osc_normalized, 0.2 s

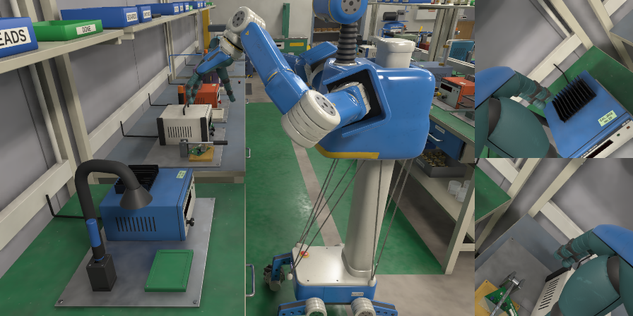R 527 -182 355, 0 0 -100, 100 0 0, 96, tips 15 -12 123, 21 106 124, 4 106 125. L 493 242 395, 0 0 -100, -100 0 0, 96, tips 15 12 123, 21 -106 124, 4 -106 125. Base. Camera 396 1168 655, 3 -90 -44, -100 -2 -2

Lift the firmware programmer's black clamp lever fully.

[0.000, 0.000, 0.000, 0.000, 0.000, 0.000, -1.00, 0.000, 0.000, 0.000, 0.000, 0.000, 0.000, 0.000, 0.000, 0.000, 0.000, 0.000, 0.000, 0.000, 0.000, 0.000, -1.00, 0.000, 0.000, 0.000, 0.000, 0.000, 0.000, 0.000, 0.000, 0.000, 0.000, 0.000, 0.000]
